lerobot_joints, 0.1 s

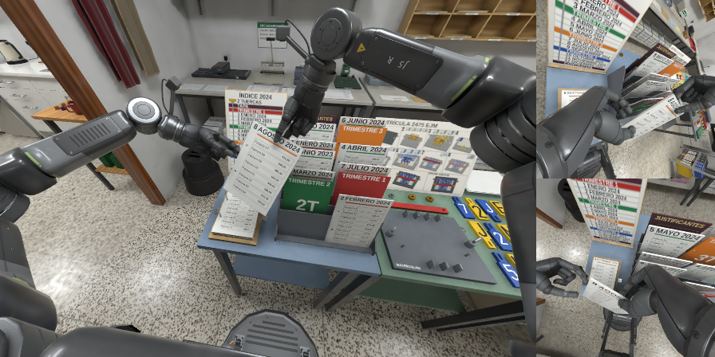R joints 108 17 -87 75 -69 86 -94, 463 43 354, -51 48 -71, 75 -15 -64, 0, tips 15 39 124, 23 53 125, 5 53 124, -10 43 56, -22 42 51. L joints 84 64 -79 97 133 -58 53, 453 166 302, -39 -88 -26, -80 19 56, 24, tips 15 -27 124, 24 -66 126, 6 -66 126, -10 -40 66, -21 -39 60. Torso joints 377. Base. Head 8 45. Camera 74 14 601, 70 10 -71, 14 -99 0
{"right_j1.pos": 108.3, "right_j2.pos": 16.6, "right_j3.pos": -87.2, "right_j4.pos": 75.2, "right_j5.pos": -68.8, "right_j6.pos": 85.7, "right_j7.pos": -94.2, "right_grip.pos": 0, "right_thumb_x.pos": 14.8, "right_thumb_y.pos": 39.0, "right_thumb_z.pos": 124.2, "right_index_x.pos": 23.0, "right_index_y.pos": 52.7, "right_index_z.pos": 125.2, "right_middle_x.pos": 5.5, "right_middle_y.pos": 52.9, "right_middle_z.pos": 124.2, "right_ring_x.pos": -10.1, "right_ring_y.pos": 42.9, "right_ring_z.pos": 56.0, "right_little_x.pos": -21.9, "right_little_y.pos": 41.8, "right_little_z.pos": 51.1, "left_j1.pos": 83.6, "left_j2.pos": 63.8, "left_j3.pos": -79.1, "left_j4.pos": 96.8, "left_j5.pos": 132.9, "left_j6.pos": -57.6, "left_j7.pos": 53.2, "left_grip.pos": 25, "left_thumb_x.pos": 15.0, "left_thumb_y.pos": -26.9, "left_thumb_z.pos": 124.5, "left_index_x.pos": 23.6, "left_index_y.pos": -65.6, "left_index_z.pos": 125.8, "left_middle_x.pos": 6.2, "left_middle_y.pos": -65.8, "left_middle_z.pos": 125.8, "left_ring_x.pos": -9.7, "left_ring_y.pos": -40.5, "left_ring_z.pos": 65.7, "left_little_x.pos": -21.4, "left_little_y.pos": -38.8, "left_little_z.pos": 59.7, "t1.pos": 376.6, "forward.pos": 0.0, "left.pos": 0.0, "turn_left.pos": 0.0, "pan.pos": 8.1, "tilt.pos": 45.0}

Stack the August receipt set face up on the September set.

{"right_j1.pos": 108.3, "right_j2.pos": 16.6, "right_j3.pos": -87.1, "right_j4.pos": 75.1, "right_j5.pos": -68.8, "right_j6.pos": 85.7, "right_j7.pos": -94.2, "right_grip.pos": 0, "right_thumb_x.pos": 17.3, "right_thumb_y.pos": 59.8, "right_thumb_z.pos": 115.0, "right_index_x.pos": 21.5, "right_index_y.pos": 42.5, "right_index_z.pos": 120.4, "right_middle_x.pos": 5.5, "right_middle_y.pos": 45.1, "right_middle_z.pos": 120.5, "right_ring_x.pos": -10.2, "right_ring_y.pos": 43.2, "right_ring_z.pos": 55.8, "right_little_x.pos": -21.3, "right_little_y.pos": 41.0, "right_little_z.pos": 51.8, "left_j1.pos": 81.9, "left_j2.pos": 64.0, "left_j3.pos": -79.2, "left_j4.pos": 100.2, "left_j5.pos": 132.1, "left_j6.pos": -52.9, "left_j7.pos": 54.3, "left_grip.pos": 14, "left_thumb_x.pos": 15.0, "left_thumb_y.pos": -31.8, "left_thumb_z.pos": 124.5, "left_index_x.pos": 23.6, "left_index_y.pos": -58.7, "left_index_z.pos": 125.8, "left_middle_x.pos": 6.2, "left_middle_y.pos": -59.9, "left_middle_z.pos": 125.8, "left_ring_x.pos": -9.8, "left_ring_y.pos": -40.5, "left_ring_z.pos": 65.7, "left_little_x.pos": -21.6, "left_little_y.pos": -38.8, "left_little_z.pos": 59.4, "t1.pos": 376.7, "forward.pos": -0.1, "left.pos": 0.2, "turn_left.pos": 0.0, "pan.pos": 8.0, "tilt.pos": 45.0}
